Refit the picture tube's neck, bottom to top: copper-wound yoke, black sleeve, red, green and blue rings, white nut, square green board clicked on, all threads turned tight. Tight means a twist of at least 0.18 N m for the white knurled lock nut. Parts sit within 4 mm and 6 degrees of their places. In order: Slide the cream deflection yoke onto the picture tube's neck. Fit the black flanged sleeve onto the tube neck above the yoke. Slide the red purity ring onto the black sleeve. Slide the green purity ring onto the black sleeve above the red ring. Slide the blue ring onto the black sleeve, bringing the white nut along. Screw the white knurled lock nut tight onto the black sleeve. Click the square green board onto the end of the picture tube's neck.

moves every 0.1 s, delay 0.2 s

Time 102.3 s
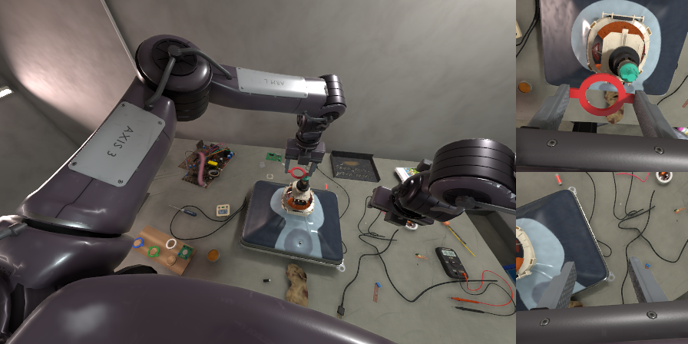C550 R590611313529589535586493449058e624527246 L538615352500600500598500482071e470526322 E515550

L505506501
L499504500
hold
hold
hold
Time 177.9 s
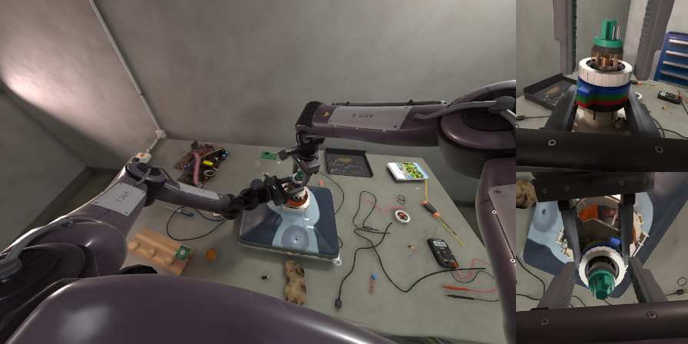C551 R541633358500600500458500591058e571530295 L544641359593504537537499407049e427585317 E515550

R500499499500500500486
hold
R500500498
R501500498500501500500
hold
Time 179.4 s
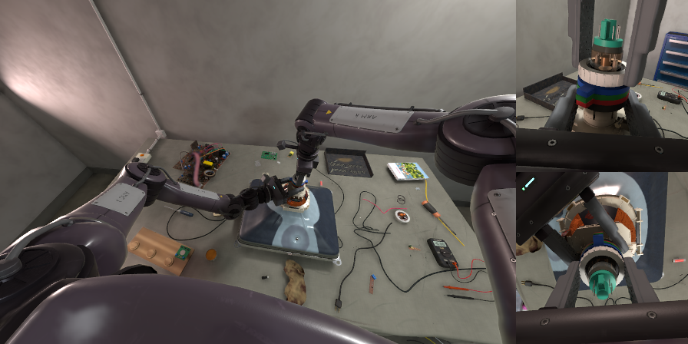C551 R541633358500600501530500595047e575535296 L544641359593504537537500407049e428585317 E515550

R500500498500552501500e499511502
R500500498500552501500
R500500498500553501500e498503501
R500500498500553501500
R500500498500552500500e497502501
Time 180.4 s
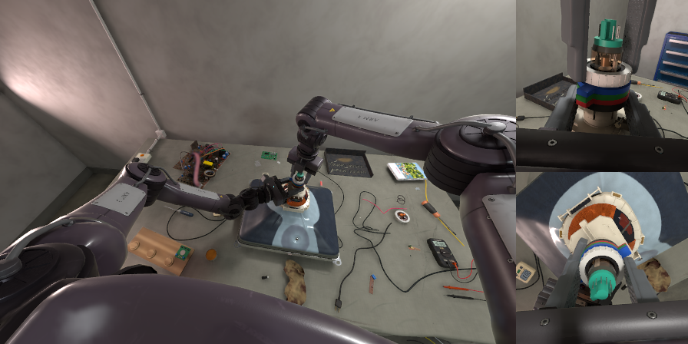C551 R541633358500600500573500431047e577541296 L544641359593503537537500407049e428586317 E515550

R500500498500552500500e498504501
R500500498500553500500e496499501
R500500498500552500500e497501501
R500500498500552500500e497502501
R500500498500553500500e497502501
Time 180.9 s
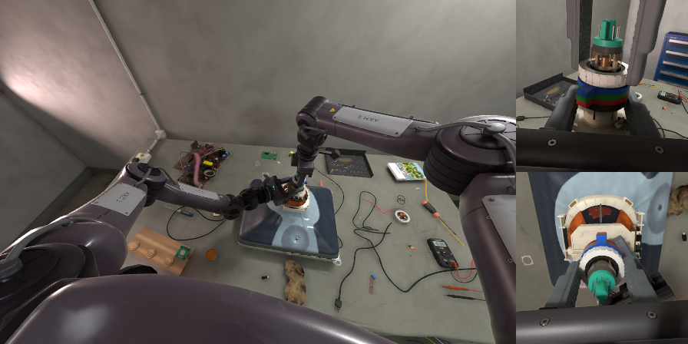C551 R541633358500600500479500402047e577541296 L543641359593503537537500407049e428586317 E515550

R500500498500553500500e497502501
R500500498500552500500e497502501
R500500498500552500500e497502501
R500500498500552500500e498504501
R500500498500551500500
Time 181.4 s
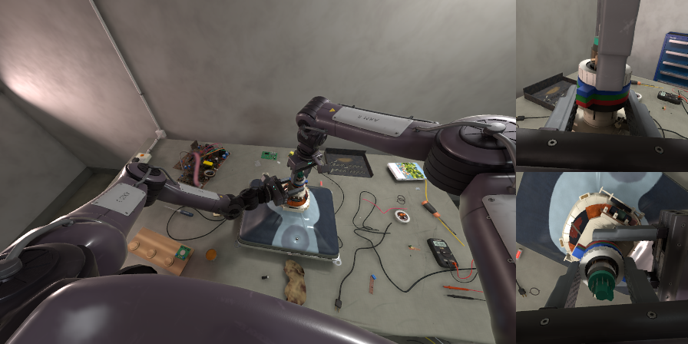C551 R541633358500600500406500466047e577541296 L543641359593503537537500407049e428586317 E515550

R500500498500544500500
R500500498500534500500
R500499498500519500500
hold
hold
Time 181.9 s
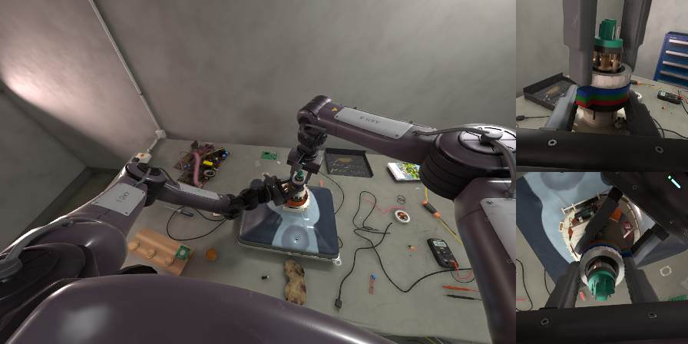C551 R541633358500600500413500549047e578545296 L543641359593503537537499407049e427585317 E515550

R500499498500500500511
hold
hold
hold
hold
hold
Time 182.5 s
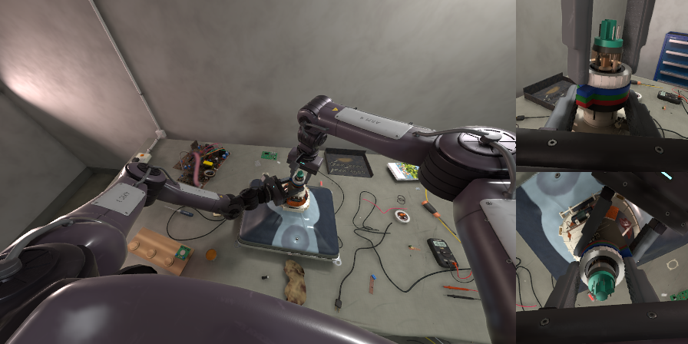C551 R541633358500600500416500554047e578545296 L543641359593503537537499407049e427585316 E515550

R501500498500498500500
R501500498500487500500
R500499498501474500500e495494501
R500499498501463500500
R501499498500455500500
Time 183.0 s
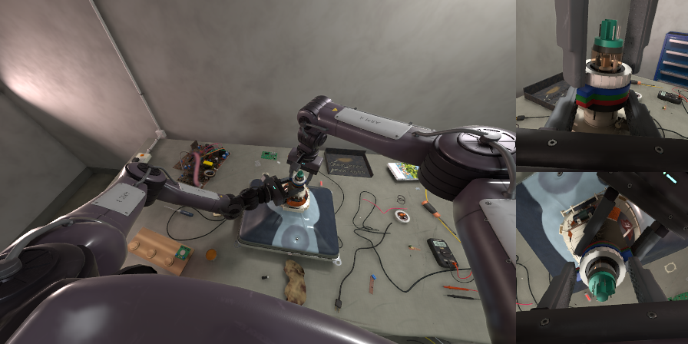C551 R541634358500600500411500546058e578545296 L544641359593504537537500407049e428585317 E515550

R501499499500452500500e492489501
R500499499500451500500
R500499498500451500500
R501499498501451500500
R501499498501450500500e491488500
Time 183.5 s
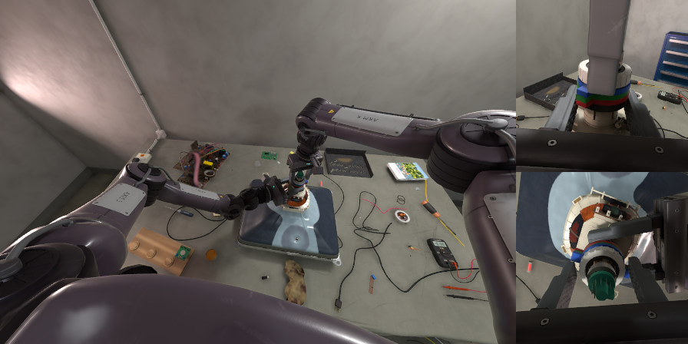C551 R541634358500600500404500474058e576539296 L543641359593504537537500407049e428586316 E515550

R501499498500450500500
R500499498500451500500e492495501
R500499499500452500500e496501501
R501499499501451500500
R501500498501452500500e498502501
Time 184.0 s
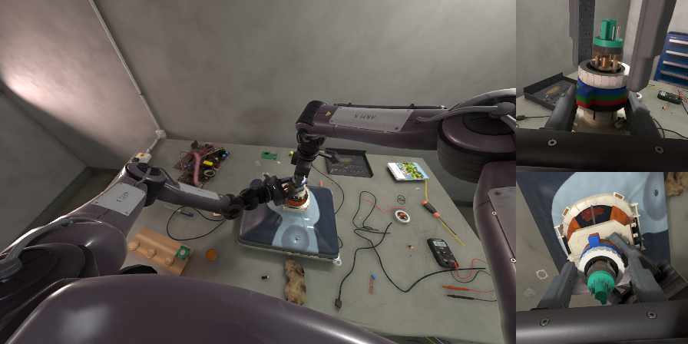C551 R541633358499600500475500403058e573532295 L544641359593504537537500407049e428585317 E515550

R500499498500460500500e498506502
R500500498500469500500
R500499499500482500500
hold
hold
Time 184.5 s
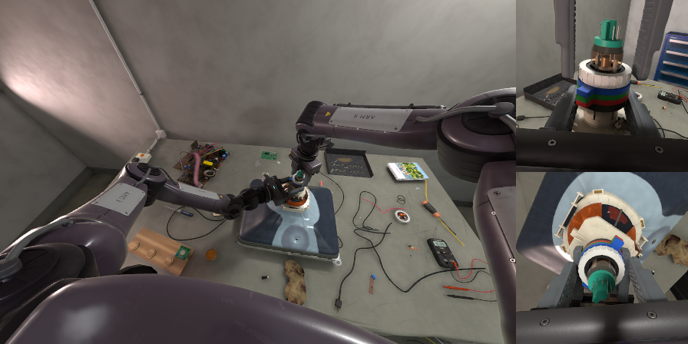C551 R541633358499600500549500413058e573532295 L543641359593504537537500407049e427585317 E515550

R501499498501501500486
hold
R501499498500500500500
R500500498
hold
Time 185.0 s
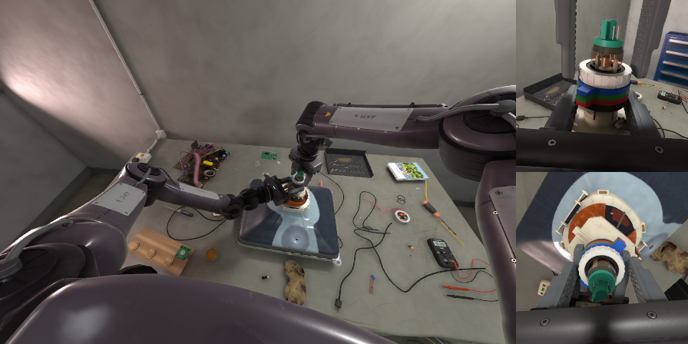C551 R541633358499600501557501418058e573531295 L544641359593504537537499407049e428585316 E515550

hold
R500500498500502500494
R500500498500513500500
R500500498500525500500
R500500498500536500500
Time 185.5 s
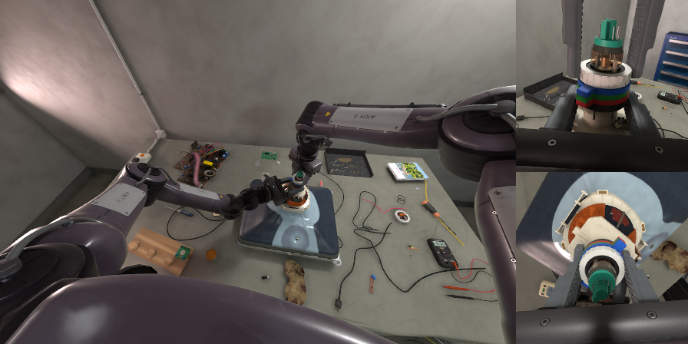C551 R541633358500600501554501416048e573532295 L544641359593503537537499407049e428586317 E515550

R500500498500545500500
R500500498500548501500
R500500498500548501500
R500500498499549500500
R500500498499549500500e497509502
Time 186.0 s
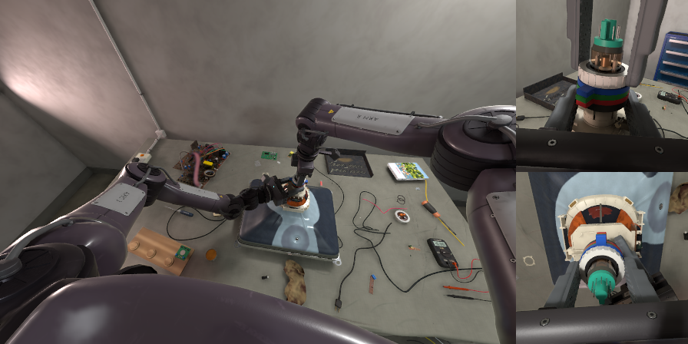C551 R541633358500600501479501402048e576538296 L543641359593504537537500407049e427585317 E515550

R500500498500548501500e498504501
R500500498500548501500e497502501
R500500498500548501500e497502501
R500500498500547500500e497501501
R500500498499540501500
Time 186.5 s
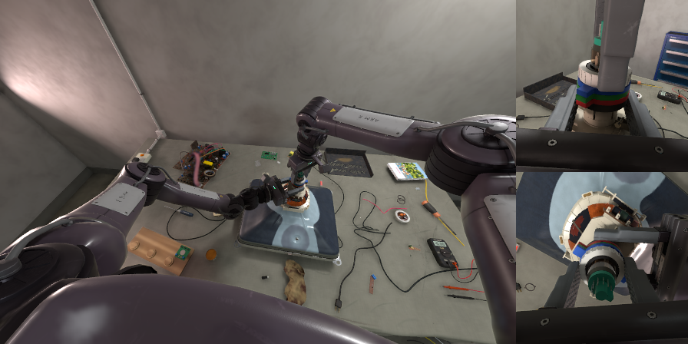C551 R541633358500600501409500459048e577541296 L544640359593504537537499407049e427585317 E515550

R500500498499531501500
R500500498500518500500
hold
hold
R500500498500503500500
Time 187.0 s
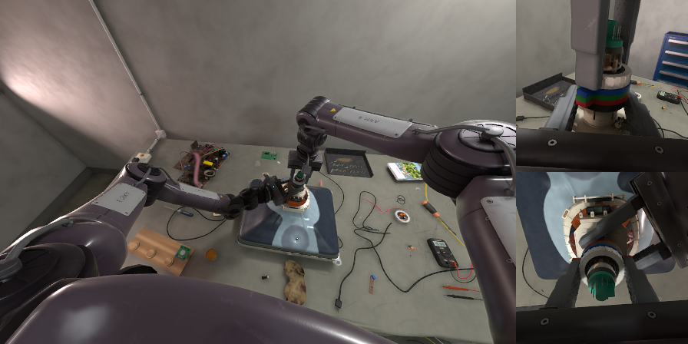C551 R541634358500600500401500514047e577543296 L543641359593503536536500407049e428585317 E515550

R500500498500506500500
R500500498500508500500
R500500498500507500500
R500500498500505500500
hold
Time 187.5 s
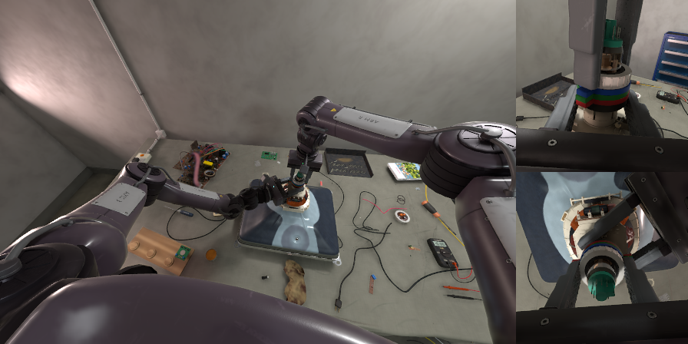C551 R541634358500600500402500522047e577544296 L543641359593503536536499407049e428585317 E515550

hold
R500500498500501500511 L500499499500499500519
hold
hold
hold
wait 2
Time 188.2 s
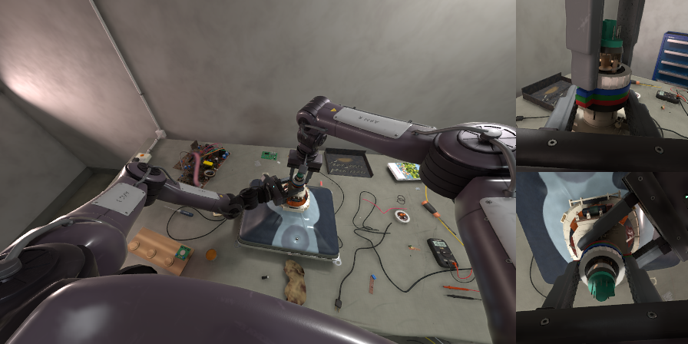C551 R541634358500600500403500524057e577544296 L543641359593504536536499407049e428585317 E515550

R501497498 L499499498
R501492498e497492500 L494499496
R501485499e496484499 L487499493
R500473499e496480498 L476498489
R501463497e498473495 L465498485500500500507
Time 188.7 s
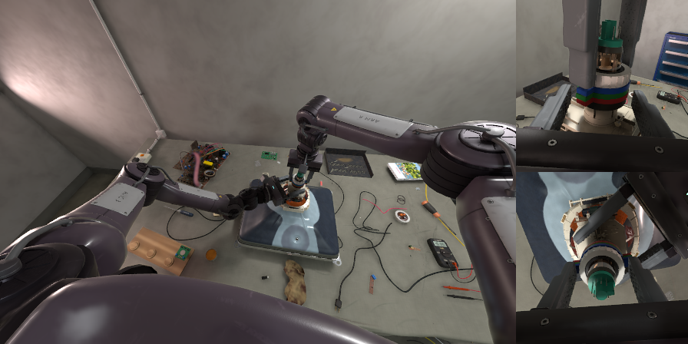C551 R541632358500600500403500525058e577542296 L542641358593504537537499407068e426585316 E515550

R508461491e506470491 L458499482499500501500
R516467482500500500500e517472486 L455501481497500503500
R528481472e531480481 L456506482492499507500e461483483
R538493464e541490476 L458510483488499510500e461479481
R541498461e543495473 L458512483486499511500e465476481
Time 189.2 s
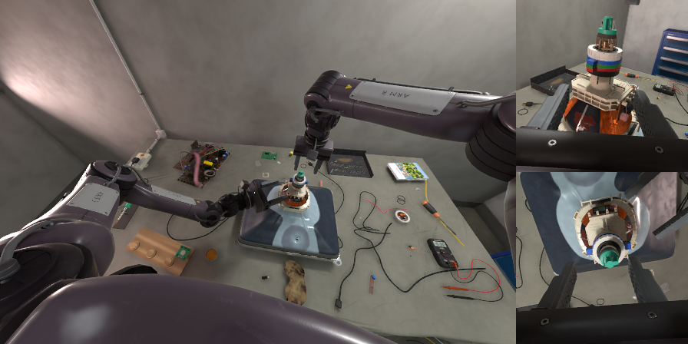C551 R544616355500600500403500525058e582527291 L525641351593506537537498407072e411579312 E515550

R540498461 L458513483486498511500e467479476
R538498462 L457514484487498512500e470480474
R537498461 L456516483487497512500
R538498461 L456516484486496512500
R539498462 L457517484486496512500
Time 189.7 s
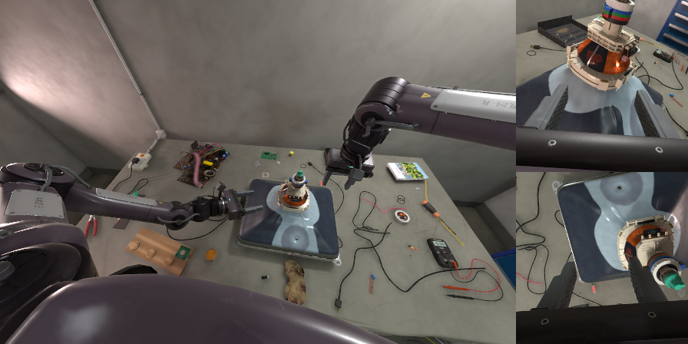C550 R565613334499600501403499525058e606523274 L498648342587535535543483411075e390567299 E515550

R537499465 L458518484487496512500
R533499469e519504466 L457519484488495512500
R523500477 L457519484488495512500
R513499486 L457520484488494512500
R506499493 L457522485489494513500
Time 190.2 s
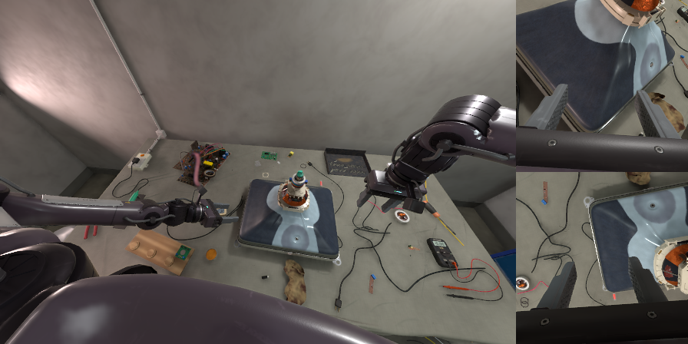C550 R584612317499600501403499525058e622526253 L476657334575559530554473420075e380558286 E515550

L457523485489494513500
L458523485489493513500
L458524484489492513500
L459525484490492513500
L460526484491492514500
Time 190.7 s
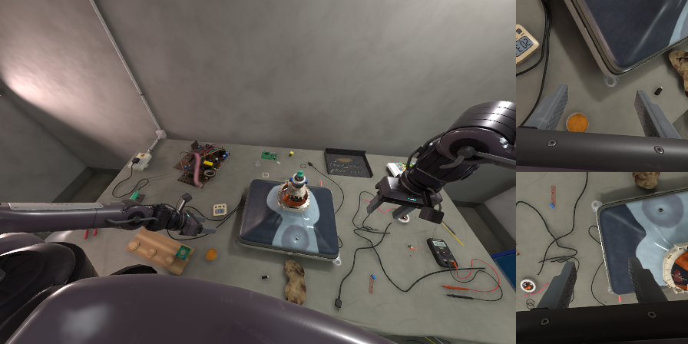C550 R589612312500600500403500525058e624527248 L449670325552583521571472436075e377554278 E515550

L462528485491492514500
L463530486491492514500
L464532487492492514500
L467534488493491514500
L471534488493491514500
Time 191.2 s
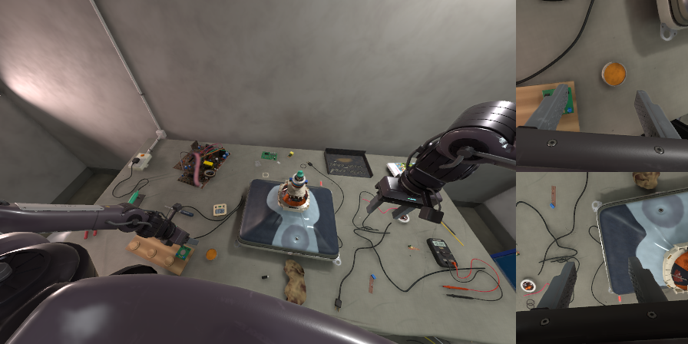C550 R589612312500600500403500525058e624527248 L427686317526596511586482453075e378556281 E515550

L476530490494493512500
L483522493496495509500
L490513495498497506500
L496505497
hold
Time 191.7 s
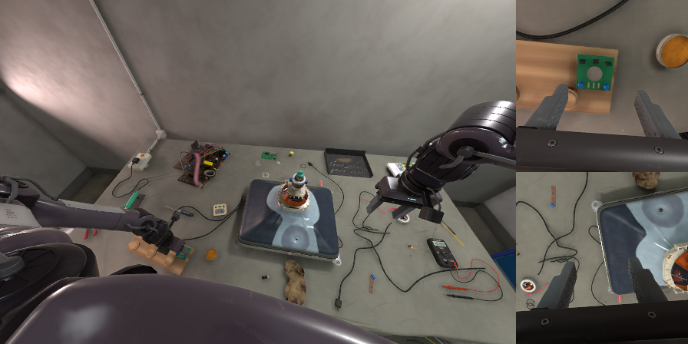C550 R589612311500600500403500525058e624527248 L412702312504600501594497466075e384565291 E515550

L500499499
hold
hold
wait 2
L500500500
hold
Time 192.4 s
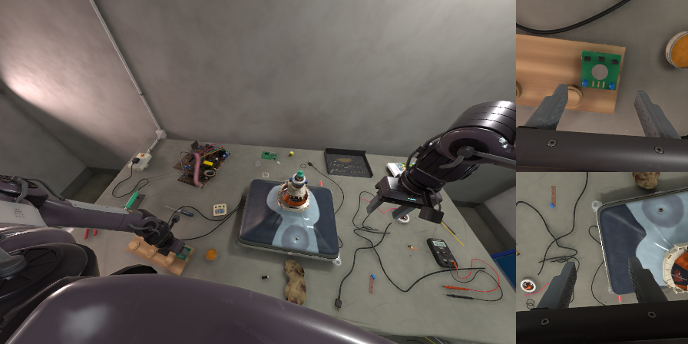C550 R589612312500600500403500525058e624527248 L411705311500600500595500468075e385566292 E515550

hold
hold
L501502500
L500506501
L500513502
L500519502
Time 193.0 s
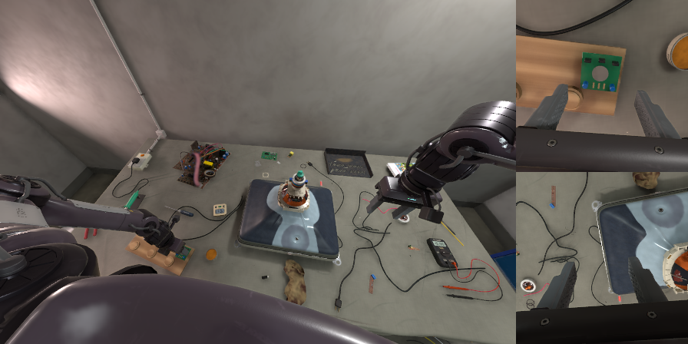C550 R589612312500600500403500525058e624527248 L411706312500600500595500468075e385567293 E515550

L500521502
L500520502
L501517500
L500513499
L500510499
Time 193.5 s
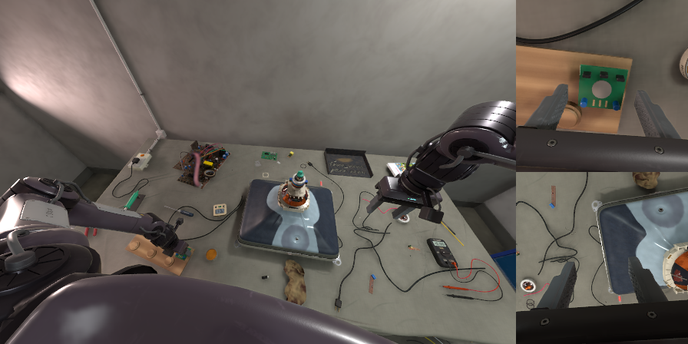C550 R589612311500600500403500525058e624527248 L410716313500600500595500468075e391575297 E515550

L500507499
L500503499
L500500500
hold
L500499499500500501460
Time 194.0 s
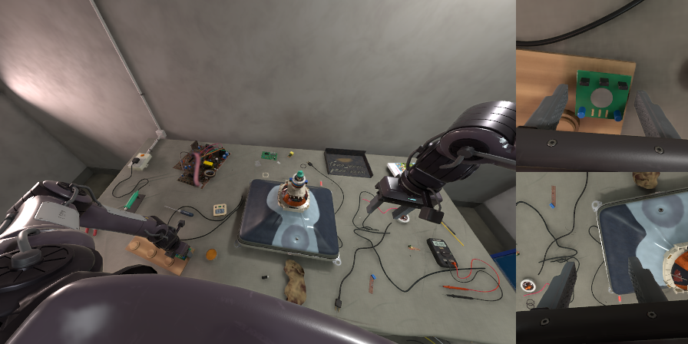C550 R589612311500600500403500525058e624527248 L410721313500600500595500468075e394579298 E515550

L500499499500500501460
L501499499500500500460
L500499499500500500460
L500499500500500500462
hold
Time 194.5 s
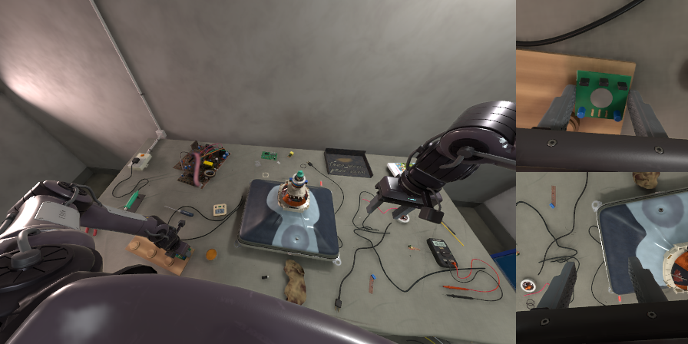C550 R589612311500600500403500525058e624527248 L411721313500600500595500468056e394579298 E515550

L500497499
L500493499
L500486499
L501480499
L500479499
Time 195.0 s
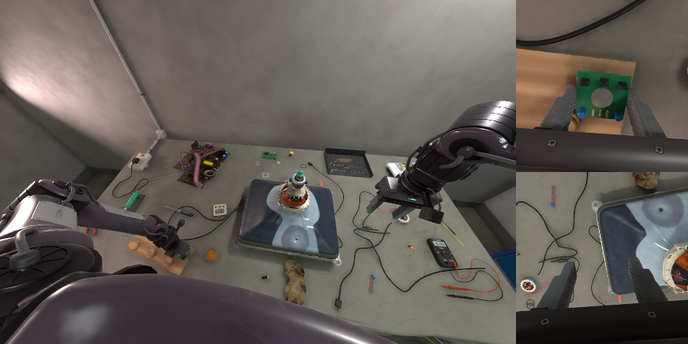C550 R589612311500600500403500525058e624527248 L410720313500600500595500468055e393578298 E515550

L501484499
L501491499
L500496499
hold
hold
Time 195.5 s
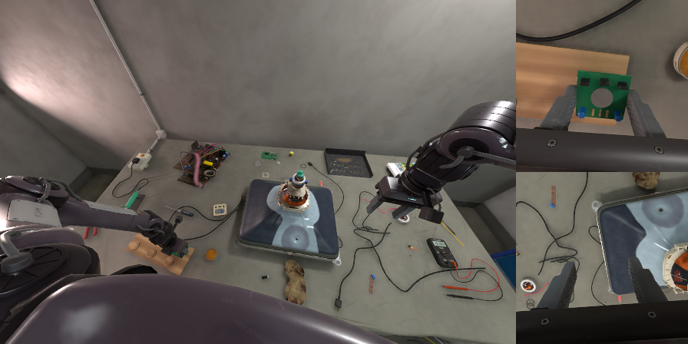C550 R589612312500600500403500525058e624527248 L411711313500600500595500468055e389572295 E515550

hold
L503494500
L506486501500499500500
L511473502
L515462503500499500500
L519456505500498500500
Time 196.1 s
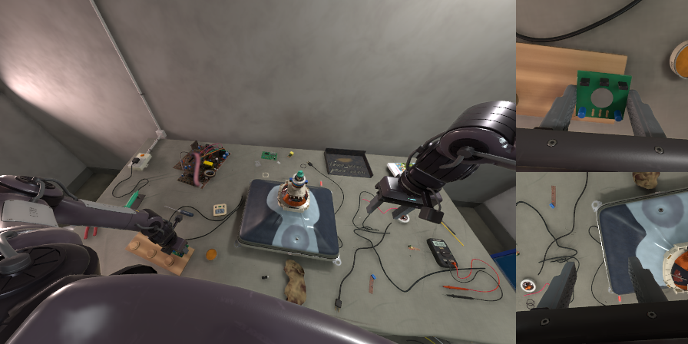C550 R589612311500600500403500525058e624527248 L411709314500600500595500468055e387570294 E515550

L522453506500498500500
L525453507500498500500
L528454508500498500500
L530456509
L532457509500498500500
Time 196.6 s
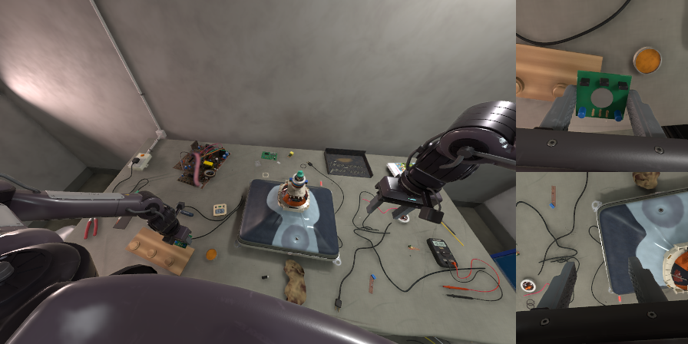C550 R589612311500600500403500525058e624527248 L421687317500600501596500471055e381559287 E515550

L534459509
L535461510499498500500
L536463511499498500500
L538464511500498500500e520497530
L539465511e524494533
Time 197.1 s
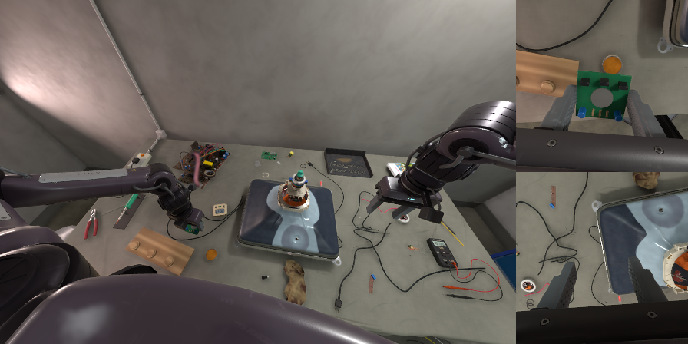C550 R589612312500600500403500525058e624527248 L438663322500600501597500474055e383557291 E515550

L540466512500499500500e526493533
L541468512500498500500e530487534
Re499500503 L542469512500498500500e536476534
L543470512500498500500e541470532
L544472512e542465527
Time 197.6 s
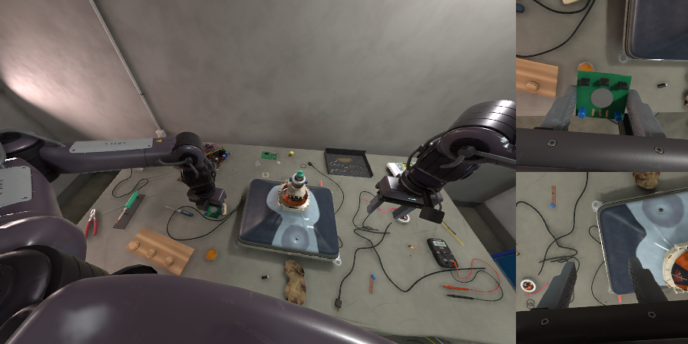C550 R589612311500600500403500525058e624527248 L462642330500600501597500478055e395552308 E515550

L544473513500499499500e545462521
L544474513500498499500e548464516
L544475513500498500500e548469512
L545476514500498500500e548474508
L546478514e547483506
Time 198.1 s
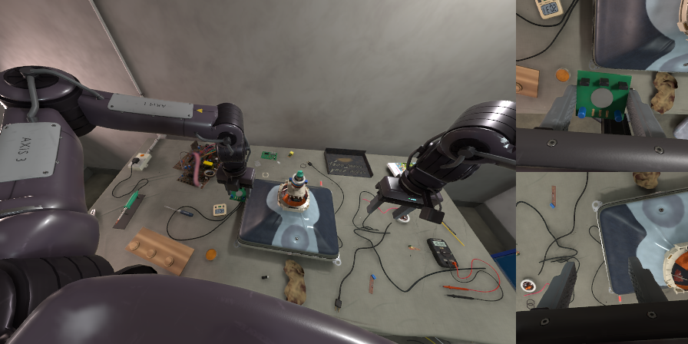C550 R589612311500600500403500525058e624527248 L487626337500600500598500481055e419533321 E515550

L546480514501499499500e546491505
L547481514501498499500e549489501
L546483514500498499500e552488496
L543485513e550493494
L538489512501499500500
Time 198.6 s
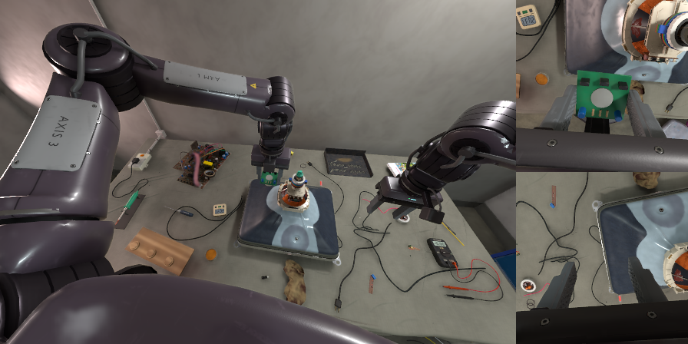C550 R589612311500600500403500525058e623527248 L510616345500600501599500484055e445522324 E515550

L525498508
L510506503500499499500
L500505500
hold
L498500499
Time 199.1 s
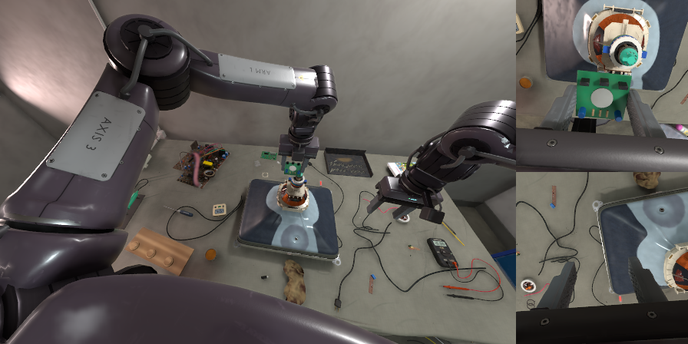C550 R589612311499600500403499525058e623527248 L530612352500600501599500486055e463522322 E515550

hold
hold
L502500502
L506500505
L512501508
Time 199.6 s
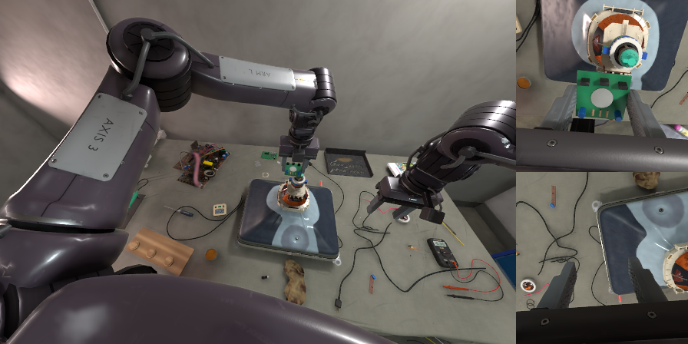C550 R589612311500600500403500525058e623527248 L531612352501600501599499487055e464522322 E515550

L517503511
L518507510
L514511508
L507513504
L500514500
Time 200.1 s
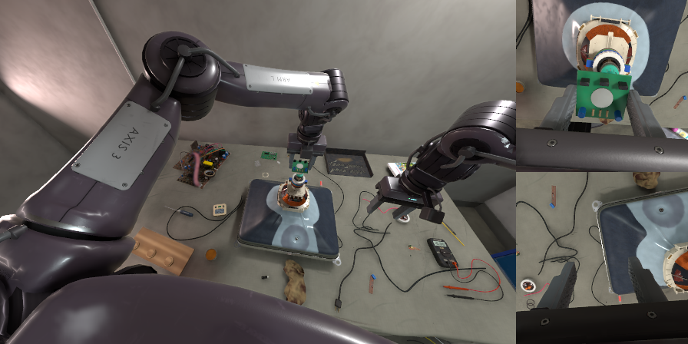C550 R589612311500600500403500525058e623527248 L539614357500600500599500487055e474526320 E515550

L497513499
L497512499
L498511499
L499511498
L499514498
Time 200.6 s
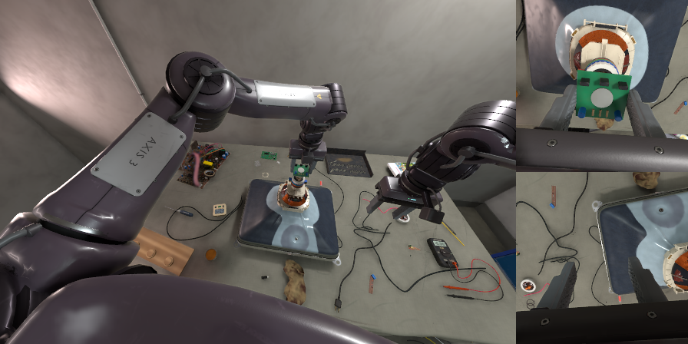C550 R589612311500600500403500525058e623527248 L541622358501600500599499487055e478531320 E515550

L499517498
L499518498
hold
hold
L499514498
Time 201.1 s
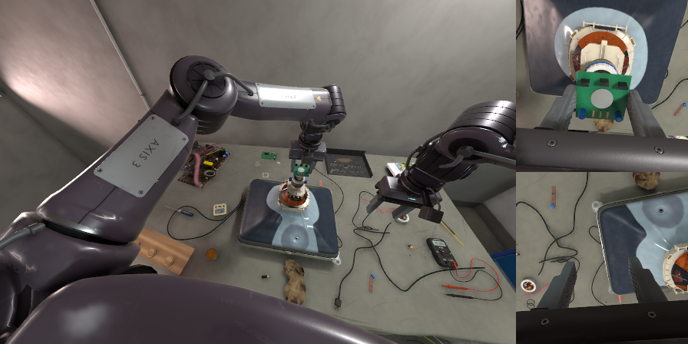C550 R589612312500600501403500525058e624527250 L541622360501600502599499487055e479532321 E515550

L499511498
L499507498
L499503498
L499501498
L499498498
